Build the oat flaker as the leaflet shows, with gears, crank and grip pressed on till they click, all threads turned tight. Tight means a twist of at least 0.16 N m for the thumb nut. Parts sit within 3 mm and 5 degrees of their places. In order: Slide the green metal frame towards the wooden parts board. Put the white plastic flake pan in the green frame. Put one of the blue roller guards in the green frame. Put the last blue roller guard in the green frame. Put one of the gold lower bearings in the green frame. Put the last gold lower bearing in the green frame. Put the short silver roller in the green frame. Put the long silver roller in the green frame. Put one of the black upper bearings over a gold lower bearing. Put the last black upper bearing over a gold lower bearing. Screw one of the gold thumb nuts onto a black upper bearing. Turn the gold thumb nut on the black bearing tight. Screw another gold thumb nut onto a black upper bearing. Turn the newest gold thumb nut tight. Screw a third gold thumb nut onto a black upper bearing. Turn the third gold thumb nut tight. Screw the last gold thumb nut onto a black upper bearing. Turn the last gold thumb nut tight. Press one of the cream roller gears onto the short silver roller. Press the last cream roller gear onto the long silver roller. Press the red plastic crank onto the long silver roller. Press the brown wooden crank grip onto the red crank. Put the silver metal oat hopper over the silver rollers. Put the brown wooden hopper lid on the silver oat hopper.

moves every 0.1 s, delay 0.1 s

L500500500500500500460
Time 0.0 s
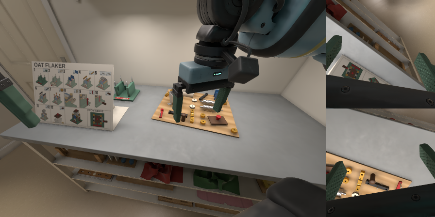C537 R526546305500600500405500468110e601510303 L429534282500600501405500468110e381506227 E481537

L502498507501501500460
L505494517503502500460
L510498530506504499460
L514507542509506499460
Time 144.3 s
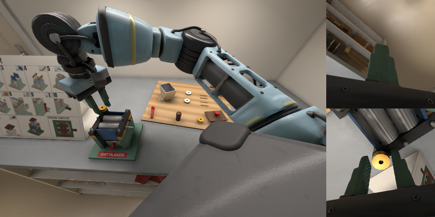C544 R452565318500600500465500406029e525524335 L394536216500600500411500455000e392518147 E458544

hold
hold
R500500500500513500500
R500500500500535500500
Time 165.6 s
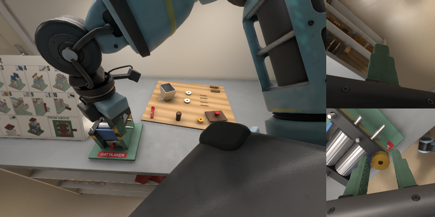C544 R471566297501600500582500442032e540485318 L394536216500600500411500455000e392518147 E458544

R500500500500495500500e500506506
R500500499500475500500e500528526
R500500500500454500500e498551541
R500501502500445500500e497548533
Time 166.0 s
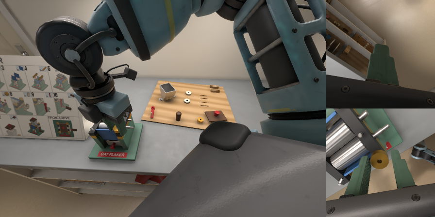C544 R471566296501600500594499466032e540490323 L394536216500600500411500455000e392518147 E458544

R500500502500444500500
R500499500500443500500
R500500499500442500500
R500501500500442499500
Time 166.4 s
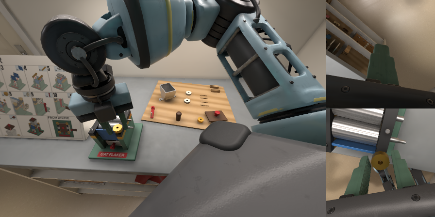C544 R471566297500600501587500550032e539505333 L394536216500600500411500455000e392518147 E458544

R500501501500442499500e497512505
R499500500500443500500
R500500499500443500500
R500500500500444500500e499509503
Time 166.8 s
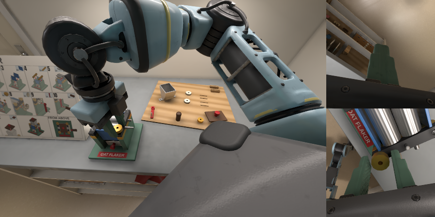C544 R471566297500600501517499599032e537512335 L394536216500600500411500455000e392518147 E458544

R500500501500447500500e500503501
R500500500500446500500
R500500499500443499500
R500501500500442499500
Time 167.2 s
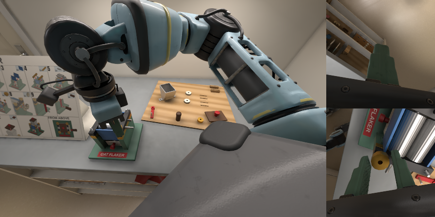C544 R471566297500600501438499578032e537515337 L394536216500600500411500455000e392518147 E458544

R500500500499443500500e498509502
R500500500499443500500
R500500500500442500500
R500501500500442500500
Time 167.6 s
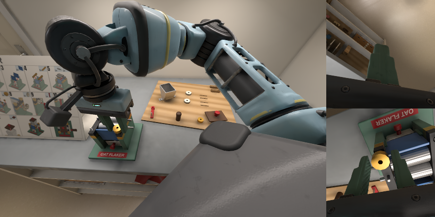C544 R471566297500600500400500503032e536521338 L394536216500600500411500455000e392518147 E458544

R500500500500442500500e498510502
R500500500500442500500
R500500500500442499500
R500500500500442499500e496507500
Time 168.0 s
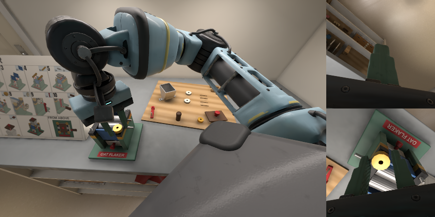C544 R471566297500600500434500425032e534526339 L394536216500600500411500455000e392518147 E458544

R500501500500444500468
R500500500500462500500
R500500500501485500500
hold
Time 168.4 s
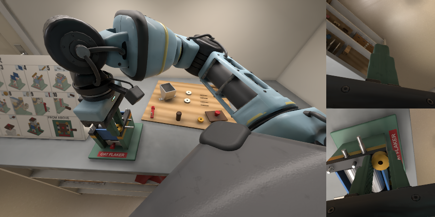C544 R471566297501600500495500400023e533529339 L394536216500600500411500455000e392518147 E458544

R500500500500501500500
R500500500500519500500e506484499
R500500500500542500500
R500500500500553500500e506483498
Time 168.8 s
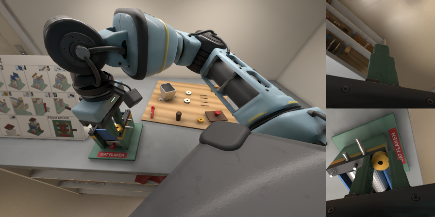C544 R471566297500600500475500403023e534527339 L394536216500600500411500455000e392518147 E458544

R500500500500556500500
R500500500501556500500
R500500500501556500500
R500500500501556500500e502488497
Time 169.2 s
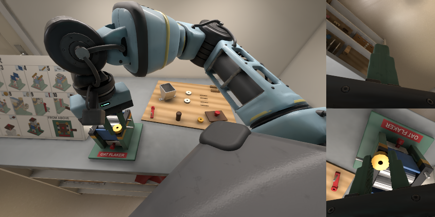C544 R471566297500600500411500454023e535521338 L394536216500600500411500455000e392518147 E458544

R500500500501556500500
R500500500501555500500e503486496
R500500500500556500500
R500500500500554500500
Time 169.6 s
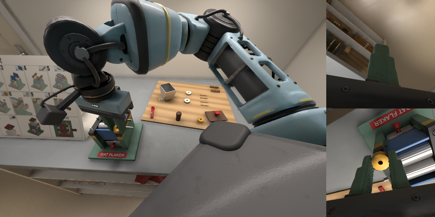C544 R471566297500600500407500537023e537516336 L394536216500600500411500455000e392518147 E458544

R500500500501552500500
R500500500501553500500
R500499500500554500500
R500499500501555500500
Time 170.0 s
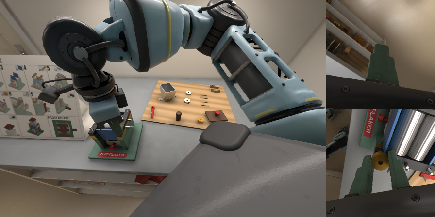C544 R471566297500600500463500593023e538512335 L394536216500600500411500455000e392518147 E458544

R500499500501556500500e501486494
R499499500500556500500
R499499500501556500500e502484493
R500499500501556500500
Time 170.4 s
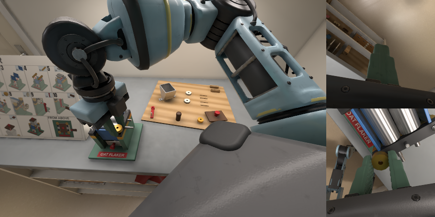C544 R471566297501600500545500589023e538507333 L394536216500600500411500455000e392518147 E458544

R500499500501556500500
R500499501501556500500e502483490
R500499501501556500500
R500499501501556500500
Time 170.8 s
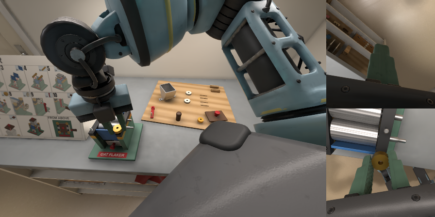C544 R471566297501600500597499525023e539500330 L394536216500600500411500455000e392518147 E458544

R500499500501556500500e501481487
R500499500501556500500
R500499500501556500500
R500499500501541500500
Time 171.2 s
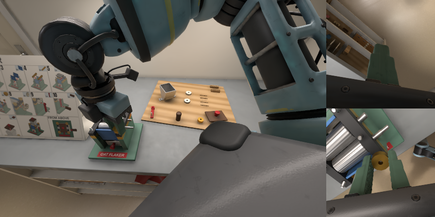C544 R471566297500600500583500444023e540493325 L394536216500600500411500455000e392518147 E458544

R500499500501519500500
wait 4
R500498500
hold
hold
R500498500500500500510
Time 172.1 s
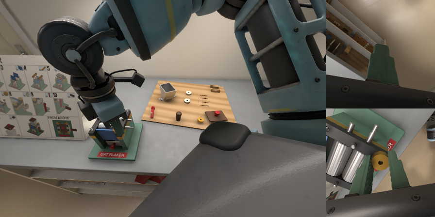C544 R471566297500600500565500424023e540490322 L394536216500600500411500455000e392518147 E458544

R500498500500500500509
hold
hold
R500501500500495500500
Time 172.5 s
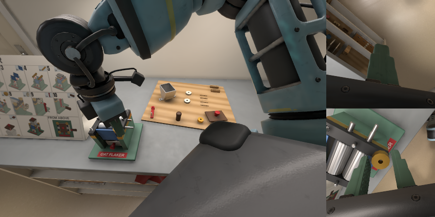C544 R471566297500600500565500424032e540490322 L394536216500600500411500455000e392518147 E458544

R500501500500474499500e498523518
R500500500500454499500
R500501502500449500500
R500500501500450500500
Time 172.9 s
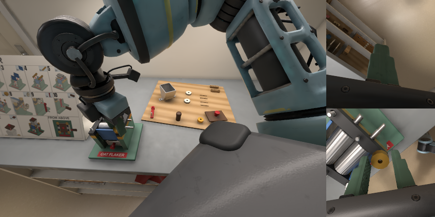C544 R471566297501600500588499453032e540497328 L394536216500600500411500455000e392518147 E458544

R500500499500449500500e499512507
R500500499500446500500
R500500500500444500500
R500500500500444500500
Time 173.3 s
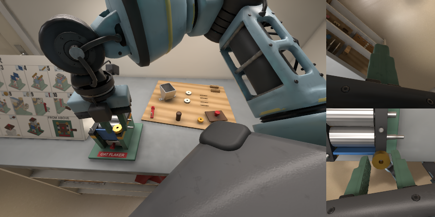C544 R471565297500600501596499530032e539503331 L394536216500600500411500455000e392518147 E458544

R500500500500443500500e498513506
R500501500500443499500
R500500500500444500500
R500500500500444500500e498513505
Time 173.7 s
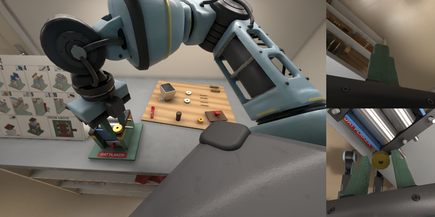C544 R471566297501600501540499592032e538510334 L394536216500600500411500455000e392518147 E458544

R500500501500444500500
R500501500500443499500
R500501500500443500500e498510503
R500500500500443500500
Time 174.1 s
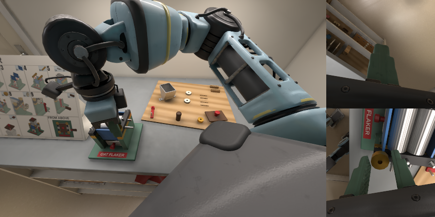C544 R471566297500600501457500590032e536516337 L394536216500600500411500455000e392518147 E458544

R500499500500444500500
R500500500500444499500
R500501500500444499500e497510502
R500501499500444500500
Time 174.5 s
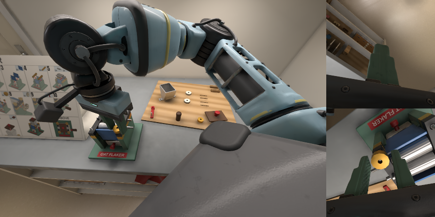C544 R471566297500600501403500526032e535521338 L394536216500600500411500455000e392518147 E458544

R500500500500443500500
R500500500500444499500e496509501
R500500500500444499500
R500500500500444500500
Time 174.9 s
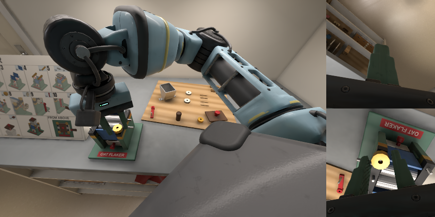C544 R471566297500600501417501444032e534525338 L394536216500600500411500455000e392518147 E458544

R500500500499443500500e498509501
R500500500500445500468
R500500500500463500500
R500500500500485499500
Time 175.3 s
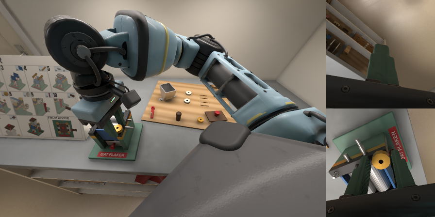C544 R471566297500600500487500401028e533529339 L394536216500600500411500455000e392518147 E458544

hold
R500500500500502500500
R500500500500519500500e507482499
R500500500500541500500
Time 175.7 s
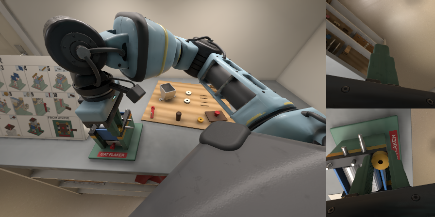C544 R471566297500600500500500400023e532530339 L394536216500600500411500455000e392518147 E458544

R500500500500554500500
R500500500500557500500e503488498
R500500500501556500500
R500500500501556500500e504487498
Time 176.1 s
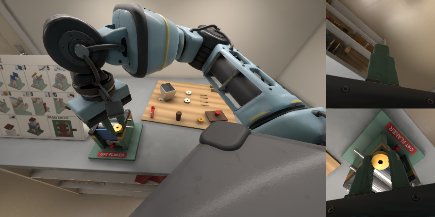C544 R471566297500600500433500425023e535523338 L394536216500600500411500455000e392518147 E458544

R500500500500556500500
R500500500500556500500
R500500500501556500500e503488497
R500500500501556500500
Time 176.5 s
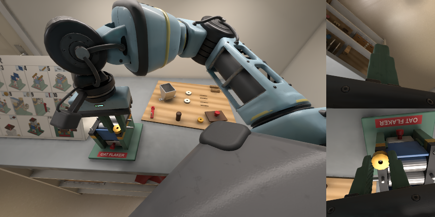C544 R471566297500600500400500500023e536518337 L394536216500600500411500455000e392518147 E458544

R500500500500554500500
R500500500500552500500
R500500500501553500500
R500500500501555500500
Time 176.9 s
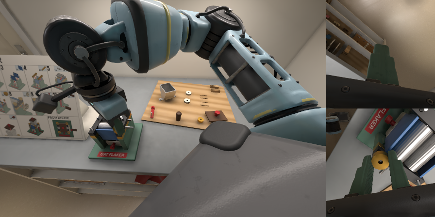C544 R471566297500600500432500574023e537514336 L394536216500600500411500455000e392518147 E458544

R500500500501556500500e502486495
R500500500501555500500
R499500500501556500500
R499499500501556500500e502485493
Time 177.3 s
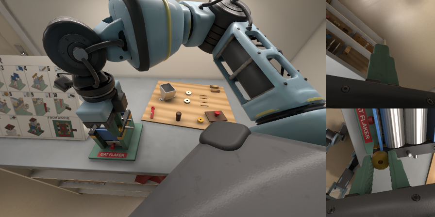C544 R471566297500600500510500600023e538509334 L394536216500600500411500455000e392518147 E458544

R500499500501556500500
R500499501501556500500e502483491
R500499501501556500500
R499499500501556500500
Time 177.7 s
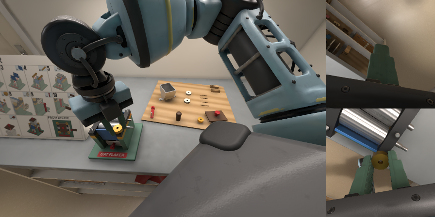C544 R471566297500600500581500558023e539503331 L394536216500600500411500455000e392518147 E458544

R499499500501556500500e501482489
R500499500501556500500
R500499500501555500500
R500499500501555500500e501481486
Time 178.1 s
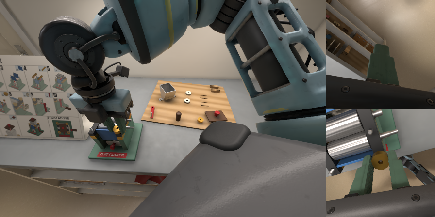C544 R471566297500600500597500477023e540496327 L394536216500600500411500455000e392518147 E458544

R500499500500542500500
R500499500500518500500
hold
hold
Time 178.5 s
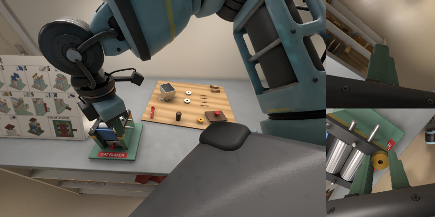C544 R471566297501600500569500427023e540491323 L394536216500600500411500455000e392518147 E458544

R500499500501500500510
R500499500501500500509
R500499500500500500500
hold
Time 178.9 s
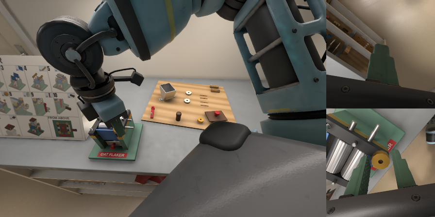C544 R471566297500600501569500427033e540490323 L394536216500600500411500455000e392518147 E458544

R500501500500494500500e500506505
R500501500500473500500e498527520
R500500501500454499500
R500500502500446499500
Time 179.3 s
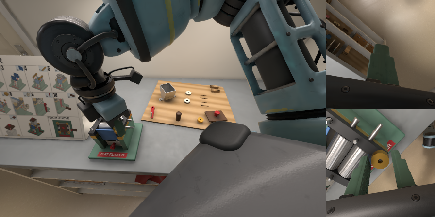C544 R471566297500600501581500441032e540496327 L394536216500600500411500455000e392518147 E458544

R500500500500443500500
R500501499500442500500
R500501500500443500500
R500500500500444500500
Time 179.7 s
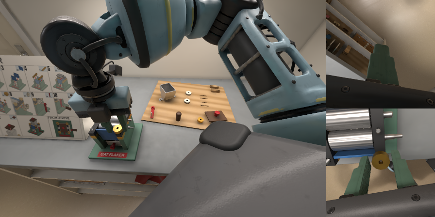C544 R471566297500600501598499522032e539504332 L394536216500600500411500455000e392518147 E458544

R500500500500443499500
R500500500500443499500
R500500500499443500500e498512504
R500500500500445500500
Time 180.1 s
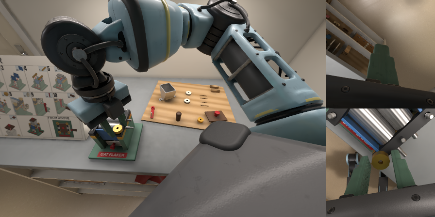C544 R471566297501600501547499588032e537512335 L394536216500600500411500455000e392518147 E458544

R500500500500447500500e499506502
R500500500500446500500
R500500500500444500500e498507502
R500501500500443499500
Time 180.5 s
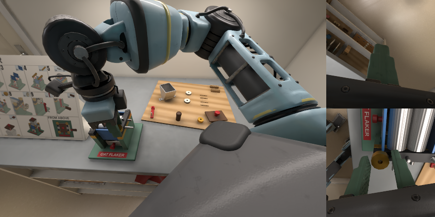C544 R471566297500600501466499594032e537515336 L394536216500600500411500455000e392518147 E458544

R500500500500445499468
R500500500500465500500
R500500500500487500500
hold
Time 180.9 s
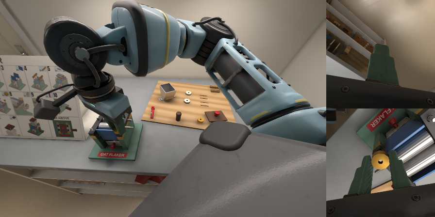C544 R471566297500600501412500548025e536520337 L394536216500600500411500455000e392518147 E458544

R500500500500503500500
R500500500500520500500
R500500500500539500500e503491498
R500500500500548501500
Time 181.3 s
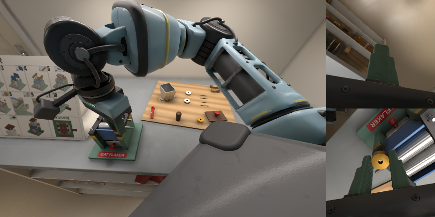C544 R471566297501600501418500557024e536519337 L394536216500600500411500455000e392518147 E458544

R499500500500550501500e503489497
R499500500500550500500
R499500500500550500500e503487496
R499500500501550501500
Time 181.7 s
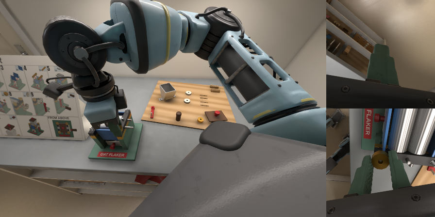C544 R471566297501600500478500598024e537514336 L394536216500600500411500455000e392518147 E458544

R499500500501550500500
R499500501500550500500
R499500501500550501500e503486494
R499500501501550501500
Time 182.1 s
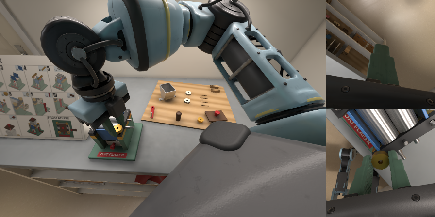C544 R471566297501600500551499586024e538509334 L394536216500600500411500455000e392518147 E458544

R499500501501550500500
R499500501500551500500
R500500501501548500500e500494497
R500500500501531500500
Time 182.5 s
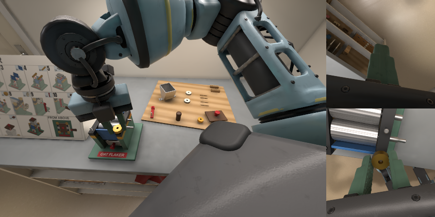C544 R471566297500600500597500526024e539504332 L394536216500600500411500455000e392518147 E458544

R500500499500512500500e499502501
hold
hold
R500500499500515500500
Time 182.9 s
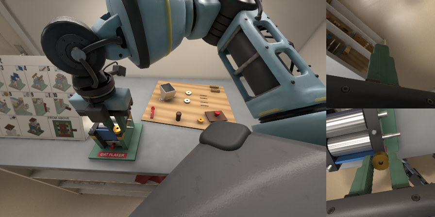C544 R471566297501600501600499499023e539504332 L394536216500600500411500455000e392518147 E458544

R500500499500527500500
R500500499500520500500
hold
hold
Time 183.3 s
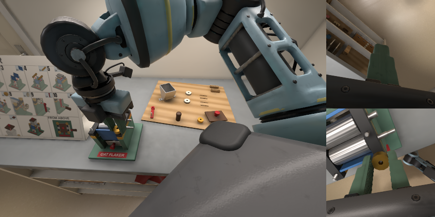C544 R471566297501600501597500475023e539503331 L394536216500600500411500455000e392518147 E458544

R499500500500516500500
R499500500500528500500
R499500500500521501500
R500500500500509501500
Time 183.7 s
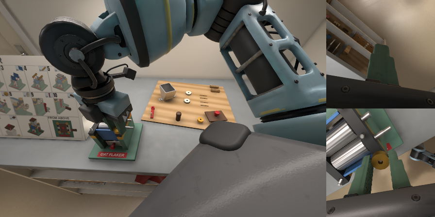C544 R471566297501600501590499456025e539501330 L394536216500600500411500455000e392518147 E458544

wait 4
R500500501
hold
hold
R500501501500501500510
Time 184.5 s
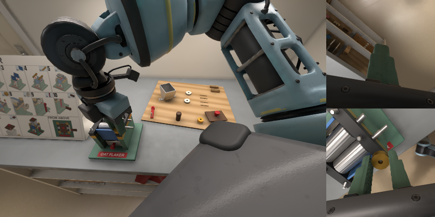C544 R471566297500600501586500450025e539501330 L394536216500600500411500455000e392518147 E458544

hold
hold
hold
hold
hold
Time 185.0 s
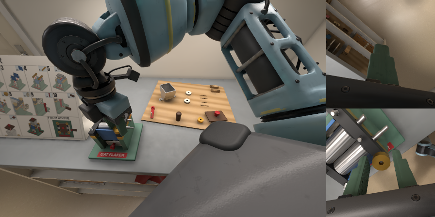C544 R471566297500600501586500449035e539501330 L394536216500600500411500455000e392518147 E458544

R502491503
R506483507
R516482517500498500500
R526487528500497500505e533513514
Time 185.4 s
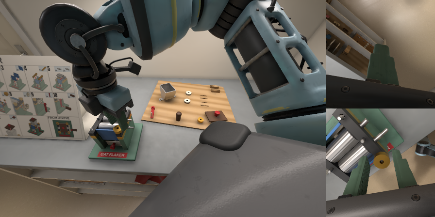C544 R473562299500600501586500449035e542500330 L394536216500600500411500455000e392518147 E458544

R534495538500497500500
R538503543500496500500
R539506543500495499500e546528513
R539506542500495499500e546530510
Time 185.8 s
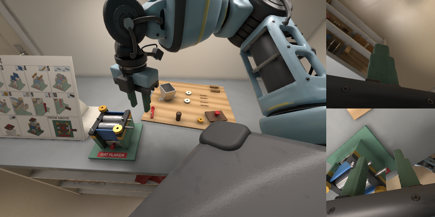C544 R488560316500600500589501454040e560507336 L394536216500600500411500455000e392518147 E458544

R539506543500495500500e545523503
R540505543500494500500
R539505543500494499500
R539506543501494499500
